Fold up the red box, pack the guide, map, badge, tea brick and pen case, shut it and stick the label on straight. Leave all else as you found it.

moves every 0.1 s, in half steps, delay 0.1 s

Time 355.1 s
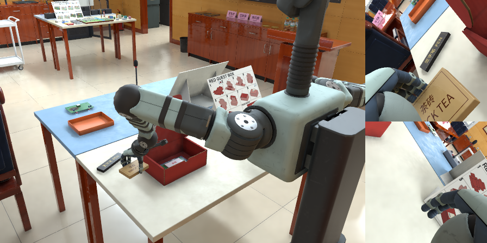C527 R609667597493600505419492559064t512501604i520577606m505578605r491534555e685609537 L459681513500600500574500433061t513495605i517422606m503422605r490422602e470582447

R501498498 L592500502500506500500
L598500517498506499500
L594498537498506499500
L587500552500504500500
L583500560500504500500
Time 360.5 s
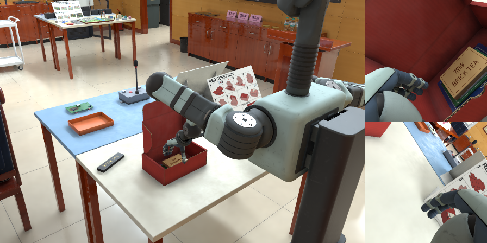C527 R609667597493600505419492559064t512501604i520577606m505578605r491534555e685609537 L498681531500600501571501429076t513505605i518416606m503417605r489416603e486583480

L424500428498490499500e452492423
L419498434500490500500e456494419
L417498440500490500500e462498418
L410498458500490500500e469500425
L404500474500490500500e478504437
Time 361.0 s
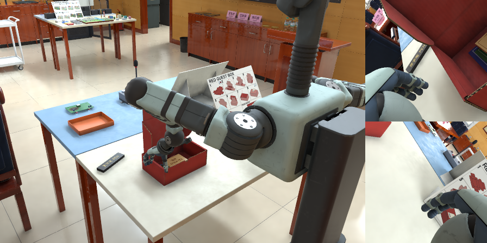C527 R609667597493600505419492559064t512501604i520577606m505578605r491534555e685609537 L479680514500600500577500436076t513505605i518416606m503417605r489416603e474582460

L400498491502490501500e485508456
L401500503502490501500
L405504522500490500500
L412506539500490500500
L421508556500490500500
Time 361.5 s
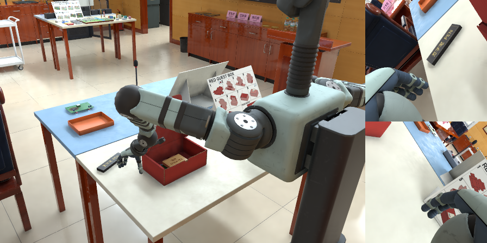C527 R609667597493600505419491559064t512501604i520577606m505578605r491534555e685609537 L456681512500600500582500443076t513505605i518416606m503417605r489416603e470583450

L425510567502490501500
L428510573500492503500
L433508567500492503500
L457504542502494501500
hold
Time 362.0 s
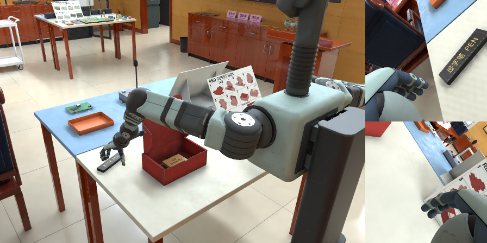C527 R609667597493600505419492559064t512501604i520577606m505578605r491534555e685609537 L435684530500600499587500450076t513505605i518416606m503417605r489416603e475592466

hold
hold
hold
hold
B503500500
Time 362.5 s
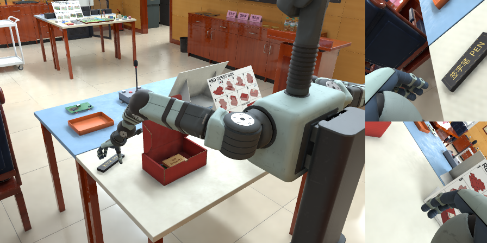C527 R609667596493600505419491559064t512501604i520577606m505578605r491534555e685609537 L433684532500600500588500452076t513505605i518416606m503417605r489416603e476594468

L500500497 B512499500
B525498500
B537497500
B545497501
B547497501
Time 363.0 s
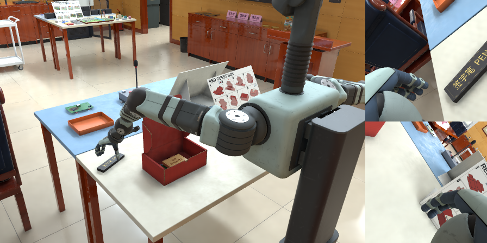C527 R604667603493600505420491559064t512501604i520577606m505578605r491534555e680609545 L428683539499600501588501452076t513505605i518416606m503417605r489416603e471594476

B545497501
B536498500
B525499500
B511499500
hold
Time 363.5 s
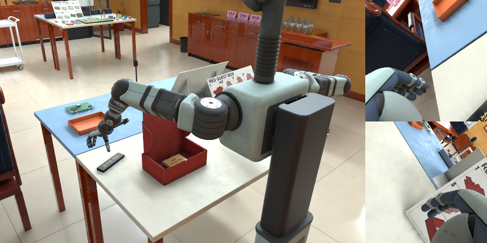C527 R591668621493600504419492559064t512501604i520577606m505578605r491534555e668609561 L415685557500600500588500452076t513505605i518416606m503417605r489416603e459593492

hold
hold
hold
hold
hold
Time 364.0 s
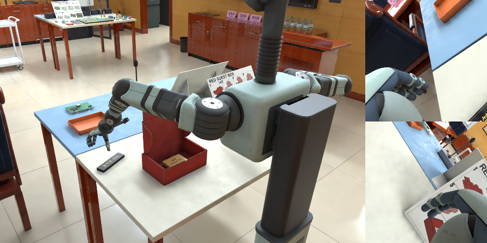C527 R592667621493600505419491558064t512501604i520577606m505578605r491534555e667609562 L415684556500600500588500452076t513505605i518416606m503417605r489416603e459594493

hold
hold
L518498510t500498500i500501500m500503500r500502500
L533498526t500496500i500505500m500505500r500505500
L542500533i500508500r500504500
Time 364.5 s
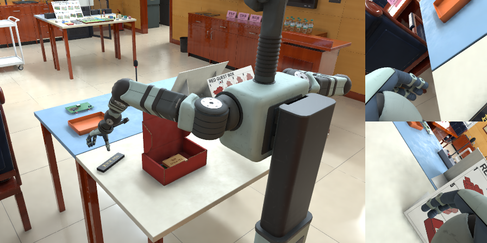C527 R591667621493600505419491558064t512501604i520577606m505578605r491534555e667609562 L416684557500600500588500452075t513504605i518417606m503417605r489416603e459594493

L539498531t499497500i500503500m500505500r500504500
R500498497 L525498516t499497500i500502500m500505500r500504500
L509498502t500497500i500502500
Lt500497500i500502500r500503500
Lt500497500
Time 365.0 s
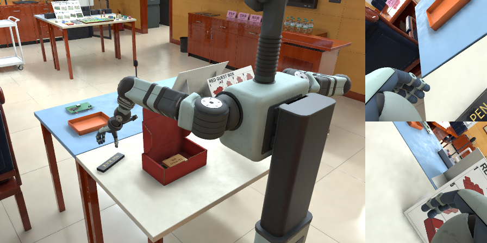C527 R591667621493600505419492559064t512501604i520577606m505578605r491534555e667609562 L424684563500600500588500452063t513499605i517423606m503425605r490423602e462594498

Li500499500m500501500
Lt500487500i500505500m500504500
Lt500499500i500500499m500500499
Lt500494500i500502500m500502500
L501520493t500506499i500498499m500498500
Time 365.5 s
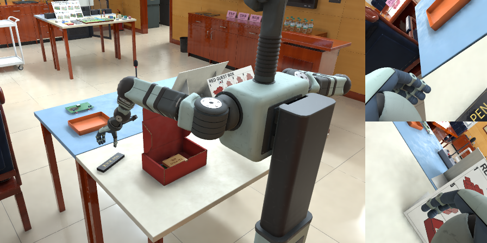C527 R591667621493600505419492558064t512501604i520577606m505578605r491534555e667609562 L424684563500600500588500452053t513492605i517426606m503427605r490424602e462594498

L503560487
L503586484
L501584490t500502500
L501568496
L501550496
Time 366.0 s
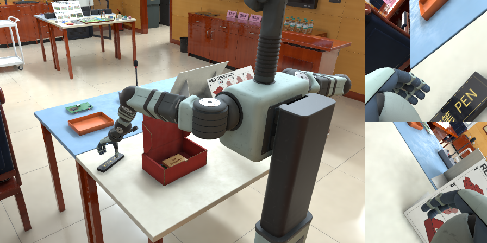C527 R591667621493600505419492559064t512501604i520577606m505578605r491534555e667609562 L424699561500600500588500452058t512496604i517425605m503426605r490424603e464604500

L501532496
hold
hold
hold
hold
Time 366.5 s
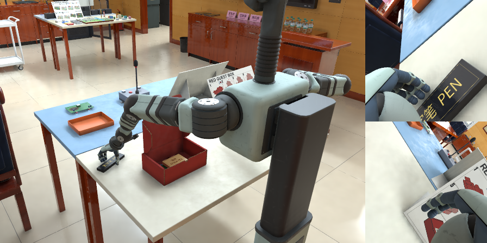C527 R591667621493600505419492558064t512501604i520577606m505578605r491534555e667609562 L424706561500600500588500452058t512496604i517425605m503426605r490424603e466610501

Lt500497500i500505500m500503500r500503500
Lt500493500i500508500m500507500r500506500
Lt500490500i500511500m500510500r500509500
Lt500489500i500506500m500510500r500511500
Lt500496500i500505500m500505500r500505500
Lt500497500i500504500m500504500r500505500
Li500501500m500501499r500505500
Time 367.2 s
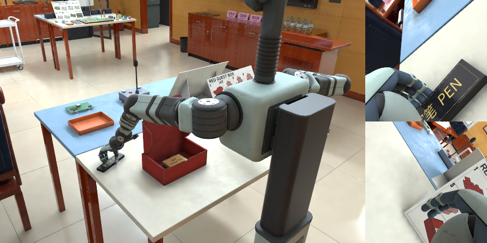C527 R591667621493600505419492558064t512501604i520577606m505578605r491534555e667609562 L424706561500600500588500452038t513486605i517435605m504436605r490435603e466610501

Lt501492499i500503500m500502499
Lt501486497i500505499m500503499r500502499
Lt501486497i500506499r500503499
Lt500485497i500508499m500505499
Li500509499m500506499r500502499
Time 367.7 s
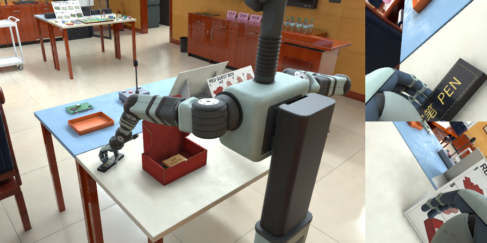C527 R591667621493600505419492558064t512501604i520577606m505578605r491534555e667609562 L424706561500600500588500452036t514485604i517436605m503437605r489437602e466610501

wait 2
L500490497t499486497m500505499
L500480497
L498470496
L497462495
L488450487
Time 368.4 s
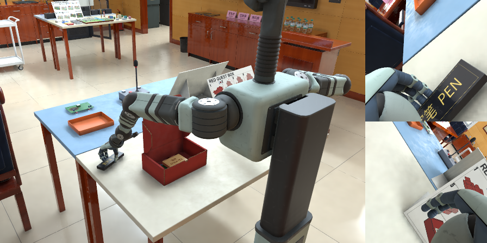C527 R591667621493600505419492558064t512501604i520577606m505578605r491534555e667609562 L424703561500600500588500452035t513485604i517437605m503437605r489438602e465607501

L480440478
L472434465e473452461
L474432457
L490442444501504498500
L513456435500508500500
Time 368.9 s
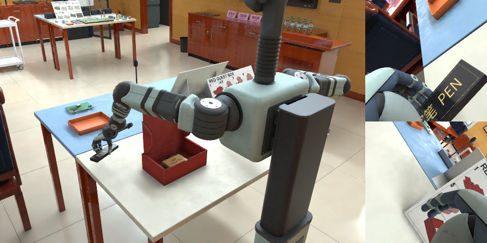C527 R591667621493600505419492559064t512501604i520577606m505578605r491534555e667609562 L419688555500600500588501452035t513485604i517437605m503437605r489438602e458595492

L536472426498508499500
L552480421498508499500
L557484420500510500500
L555486423500510500500e487478423
L536492452
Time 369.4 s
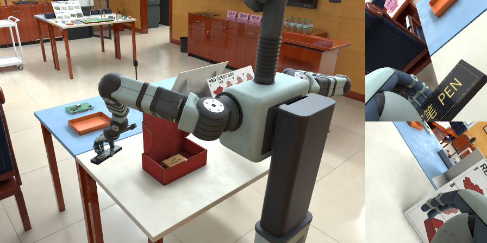C527 R591667621493600505419492558064t512501604i520577606m505578605r491534555e667609562 L427680537499600500584501445035t513485604i517437605m503437605r489438602e453583474

L514498480
hold
hold
hold
hold
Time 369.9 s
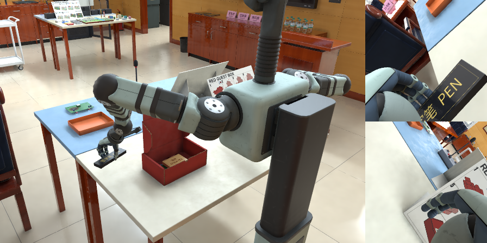C527 R591667621493600505419492559064t512501604i520577606m505578605r491534555e667609562 L432680531500600500582500443035t513485604i517437605m503437605r489438602e451581467

B496501500
B484505501
B469510502
B457514503
L505492485503502500500 B452515504
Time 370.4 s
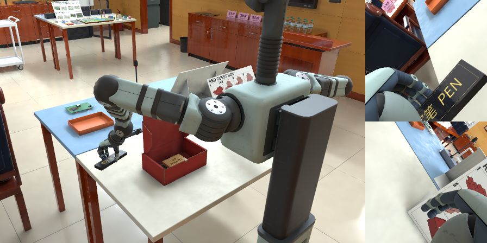C527 R593668617493600504419492558064t512501604i520577606m505578605r491534555e670609556 L434680526500600499582500443035t513485604i517437605m503437605r489438602e454581461

B455514504
L499502502500500500500t499486497r501501500 B465510503
L495506512 B481506501
hold
hold
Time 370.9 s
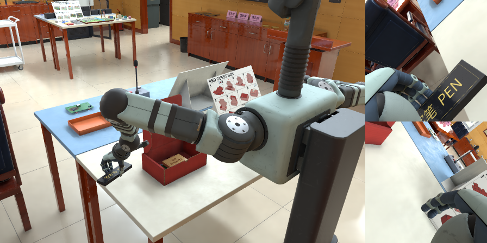C527 R600666595493600506419491557064t512501604i520577606m505578605r491534555e676609539 L442679502500600501583501444035t512485604i517438605m503437605r490437602e462582441

hold
hold
hold
hold
hold
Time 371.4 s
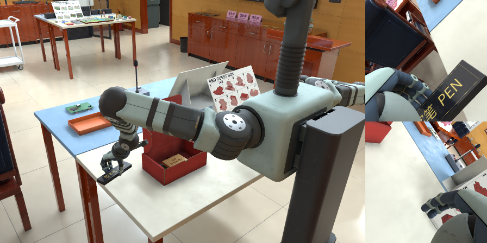C527 R599667597493600505419492557064t512501604i520577606m505578605r491534555e676609538 L441680505500600500583500444035t512485604i518438605m503437605r490437602e462581441

hold
hold
hold
L539500513500504500500
L574502527500506500500
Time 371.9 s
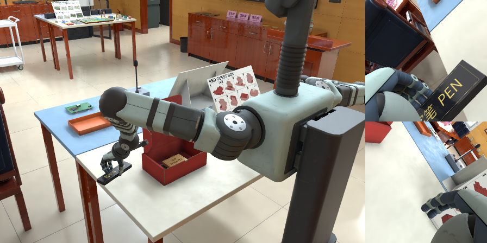C527 R599667597493600505419492557064t512501604i520577606m505578605r491534555e676609539 L441680505500600500583500444035t512485604i518438605m503437605r490437602e462581441

L597502532500508500500
L598502522500508500500t501485498r500501500
L600502513500508500500
L600502504500508500500
L597500510500510500500e523504562
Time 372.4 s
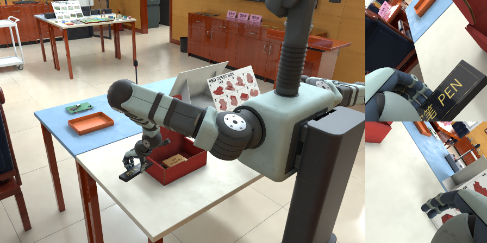C527 R599667597493600505419492557064t512501604i520577606m505578605r491534555e676609539 L463680511500600500579500438035t512485604i518438605m503437605r490437602e465580453

L591498523498510499500
L584500541498508499500
L580500554500508500500
L577500561500508500500
L574498564500508500500
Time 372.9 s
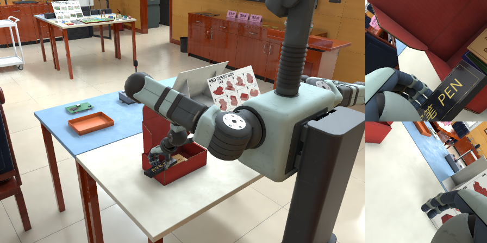C527 R599667597493600505419492557064t512501604i520577606m505578605r491534555e676609539 L487680519500600500574500432035t512485605i518438605m503437605r490437602e475581473

L560498568500508500500e548518558
L545500573501508498500e537516540
L518500582501508498500e531516532
L501500591500510500500t502486497m501505499r499501500
L488498596502510501500
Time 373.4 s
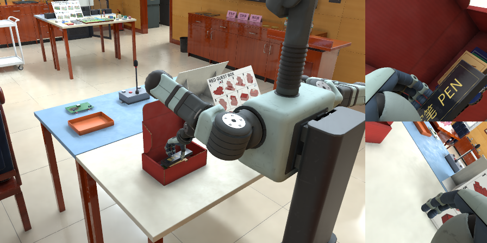C527 R599667597493600505419492557064t512501604i520577606m505578605r491534555e676609539 L500681538500600500569500427035t512485605i518438605m503437605r490437602e487584486

L486498589502508501500
L491498556503506500500
hold
hold
hold
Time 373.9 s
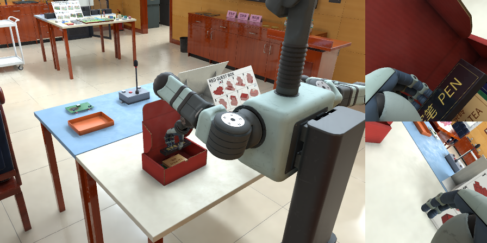C527 R599667597493600505419492557064t512501604i520577606m505578605r491534555e676609538 L499681556500600500564500423035t513485604i518437605m504437605r489437602e492587491

L500498497
hold
L501512498
L500536497
L500556497
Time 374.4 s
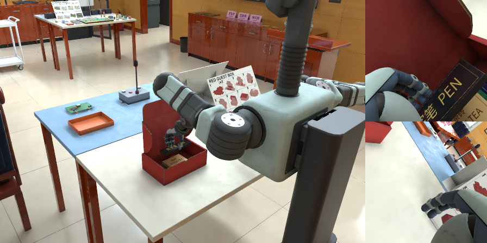C527 R599667597493600505419492557064t512501604i520577606m505578605r491534555e676609538 L499682556500600501564500423035t513485604i518437605m504437605r489437602e492588491

L498560496
L500552497
L500536497t500486497r501502500
L501520496
L500508497
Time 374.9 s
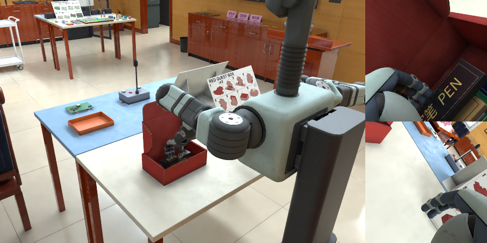C527 R599667597493600505419492557064t512501604i520577606m505578605r491534555e676609538 L499695556500600500564500423035t513485604i518437605m504437605r489437602e494598493

hold
hold
hold
Lt500493499i500504499m500502499r500501500
Lt500500501i500501500m500501500r500501500
Lt500501500i500499500m500499500r500499500
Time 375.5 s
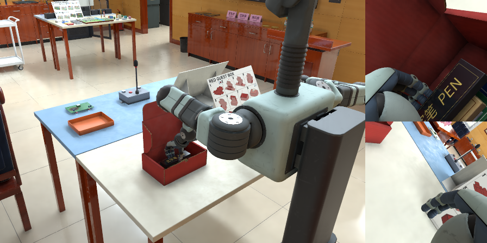C527 R599667597493600505419492557064t512501604i520577606m505578605r491534555e676609538 L499697556500600500564500423036t513486604i518437605m504437605r490437603e494599493

Li500499500m500499500
Lt500500499i500498500m500498500r500498500
Lm500498500r500498500
Lt500505500i500495500m500495500r500494500
Lt500506500i500494500m500494500r500492500
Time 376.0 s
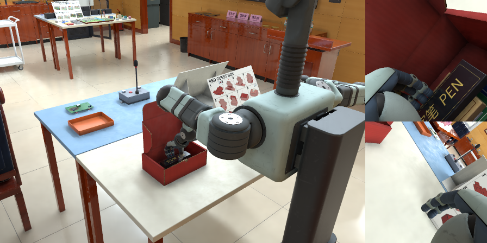C527 R599667597493600505419492557064t512501604i520577606m505578605r491534555e676609538 L499697556500600500564500423040t513488604i518435605m504435605r490435603e494599493

Lt500505500r500494500
Lt500502500i500497500
hold
Lm499499500
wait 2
Rt501499500i500502499
Rt501491499i499511497m500506499r500500505
Rt499480495i499522492m499516496r499508525
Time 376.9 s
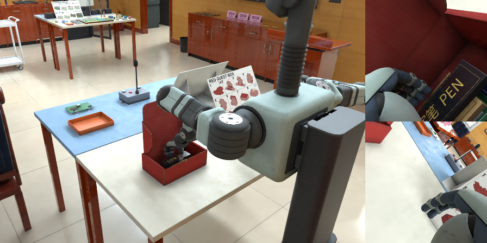C527 R599667597493600505419492557064t512501604i520578605m505578605r491534555e676609538 L499697556500600500564500423051t513493604i518429605m503429605r490429603e494599493

Rt500474489i498528487m498525491r498540541
Rt499476487m498524489r498564532
Rt500485489i499513491r499566511
Rt501493493m499511493
hold
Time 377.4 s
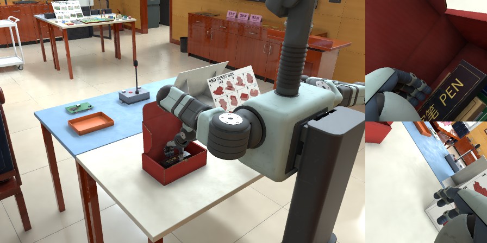C527 R599667597493600505419492557081t512471592i518607592m504605595r489589597e676609538 L499697556500600500564500423051t513493604i518429605m503429605r490429603e494599493

Rr500510495
R481488494502502501500t500503502i500496503m500495504r500499503 L501484496t500503500i500497500m500497500r500497500
R445468490503502503500t499506505i500492506m500491507r500494506 L500458494t500506500i500493500m500493500r500493500
R418452484505504504500t499509508i500489508m500488509r500488509 L500440484500504500500t500509500i500491500m500491500r500491500e482454484
R409448482503504505500t500510508i500489508m500488508r500488508 L503438466500510500500i500493500e471448475
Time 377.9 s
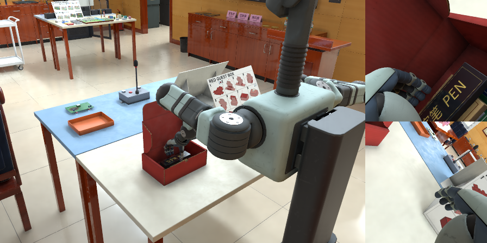C527 R595665596492600506419490558081t513471591i518606593m503606595r489605593e675607541 L499693556500600501564500423056t513495604i518427605m503426605r490426603e493596493

R408448481503504505500t500508505i500489507m500488507r500488507 L507450443502516501500e462450464
R408446484505504507500t500506503i500490506m500495503r500494503 L511466420504524501500
R409448482505506507500t500505503i500495503m500495503r500496502 L508480406504528501500
R411450484505506504500t500506504i500496503m500497502 L498486405504530501500
R411448484505504504500i500499501m500499500 L481488412504530501500
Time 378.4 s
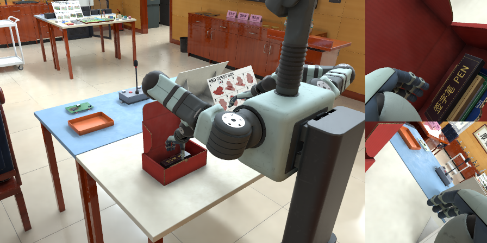C527 R571652593488599510422484561081t512483600i518591603m503593603r489591602e662594556 L500682540499600503550503414070t513502604i518420605m503420605r490419603e482583482

R410448485503504505500t500506501i499493502m500495501r500499500 L457492418504530501500e432490398
R409448482505504507500t500501500i500499500m500499500 L439496423504530501500e429500377
R409448482506504505500t500505502i500498501 L428498427504532501500
R409450482505504504500t500500501i500503500 L422498435504532501500
R411454481502504504500e403452511 L421498442504532501500
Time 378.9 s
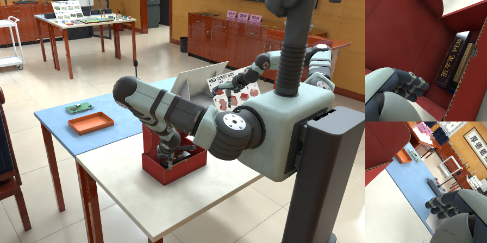C527 R547639590484598514426479563081t513489603i518588604m503589605r489590602e640578566 L489680520500600507525506403070t513502604i518420605m503420605r490419603e466580456

R411456478502504504500e401458504 L416498453506532502500
R411460478e399462497 L410498469506532502500
R409462477e400466490 L407500485504532501500
R407464472 L405502497504532501500
R409466471 L410512509504532501500
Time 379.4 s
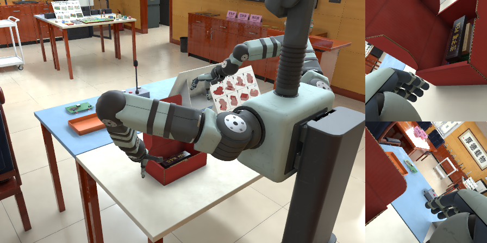C527 R522627585482597516428476565081t513489603i518587605m503590605r489590602e615566566 L466680511501599511497511401070t513502604i518420605m503420605r490419603e461582435

R407468472 L418522521504532501500
R407474472 L442522524504526501500
R409482471 L475512513
R410490469e404510464 L496502502
R407498467502500501500
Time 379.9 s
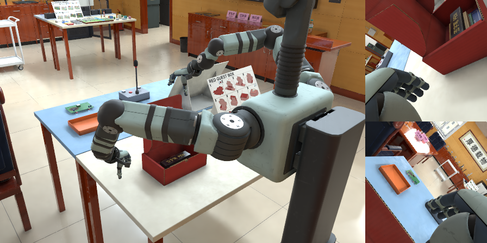C527 R497621578482597516428477565081t513489603i518587605m503590605r489590602e590561559 L448685515504599513474514404070t513502604i518420605m503420605r490419603e460590442

R429502475
R464502487
L504498501
hold
hold
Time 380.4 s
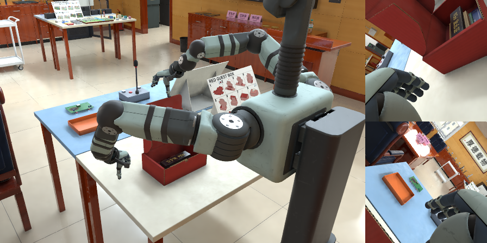C527 R482621573482597516428476565081t513489603i518587605m503590605r489590602e576564552 L448685515504599514475514404070t513502604i518420605m503420605r490419603e460590442

hold
hold
R503498500
R506500502
hold
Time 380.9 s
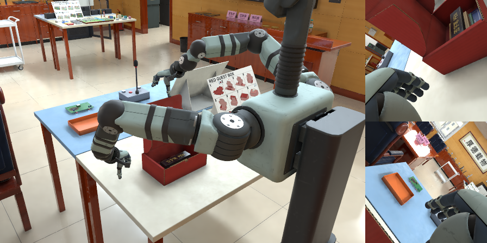C527 R482621573482597516428476565081t513489603i518587605m503590605r489590602e576564552 L448685515504599514475514404070t513502604i518420605m503420605r490419603e460590442

hold
hold
R503520500500502500500t500503501i500498500m500499500r500498500
R503542500500504500500t500507501i500495500m500496500r500494500
R503554500500504500500i500496500
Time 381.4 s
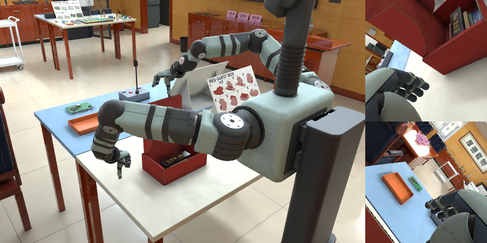C527 R482622573482597516428476565081t513490603i518587605m503590605r489590602e576564553 L448685515504599514475514404070t513502604i518420605m503420605r490419603e460590442

R503554500500504500500t500505500i500499499m500495500r500494500
R503554500500504500500t500505500i500502499m500494501r500494500
R503550500502506501500t500505500i500503498m500494500r500494500
R503532500t500506500i500508498m500494500r500494500
Rt500506500m500495500r500494500
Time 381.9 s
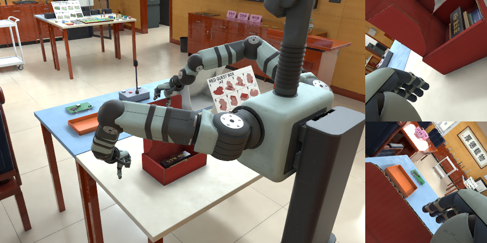C527 R482637574483597517431476568069t513499604i517579607m503582605r490580602e572571553 L448685515504599514475514404070t513502604i518420605m503420605r490419603e460590442

Rt500506500m500495500r500494500
Rt500506500m500495500r500494500
Rt500505500m500495500r500495500
Rt500505500m500495500r500495500
Rt500505500m500495500r500495500
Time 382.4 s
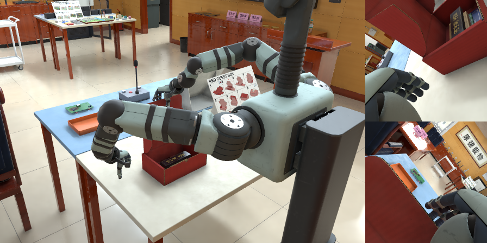C527 R482638574483597518431475568061t513507604i517587605m503574605r490571602e572572553 L448685515504599514475514404070t513502604i518420605m503420605r490419603e460590442

Rt500504500m500495500r500495500
Rt500504500m500495500r500495500
Rt500503500m500495500r500495500
Rt500503500m500495500r500495500
Rt500503500m500495500r500495500
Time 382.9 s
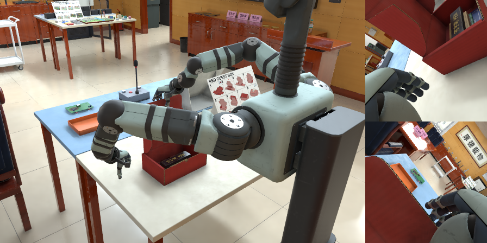C527 R482638574483597518431475568051t513513604i517587605m503567605r490564602e572572553 L448685515504599514475514404070t513502604i518420605m503420605r490419603e460590442

Rt500503500m500495500r500495500
Rt500503500m500495500r500496500
Rt500503500m500495500r500495500
Rt500503500m500495500r500496500
Rt500503500m500495500r500496500
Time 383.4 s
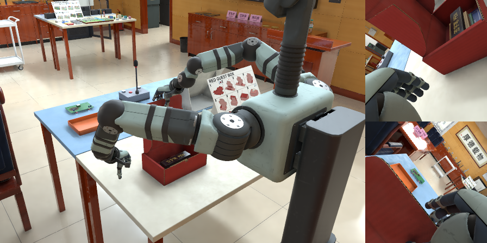C527 R482638574483597518431475568044t513517604i517587605m503560605r490557602e572572553 L448685515504599514475514404070t513502604i518420605m503420605r490419603e460590442

Rt500503500m500495500r500496500
Rt500503500m500495500r500496500
Rt500503500m500495500r500496500
Rt500503500m500495500r500495500
Rt500504500m500495500r500495500
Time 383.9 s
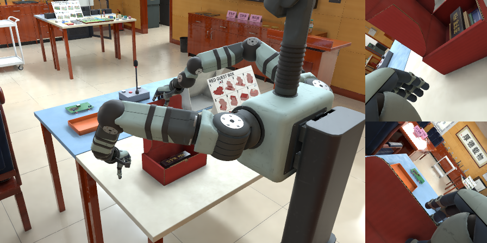C527 R482638574483597518431475568036t513521604i517587605m503552605r490551602e572572553 L448685515504599514475514404070t513502604i518420605m503420605r490419603e460590442

Rm500495500r500495500
Rt500504500m500495500r500495500
Rt500504500m500495500r500495500
Rm500495500r500497500
Rt500504500
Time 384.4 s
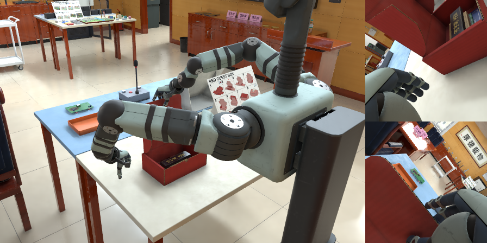C527 R482638574483597518431475568028t513525605i517587605m503545605r490544602e572572553 L448685515504599514475514404070t513502604i518420605m503420605r490419603e460590442

Rt500505500
R505498497503500503500
R509500492511500512500t500502499i500499500r499506501
R515500486519500521500t500507497i500496501m500497498r500517500e512508513
R519502485523500525500t501513495i500492502m500495497e509512514
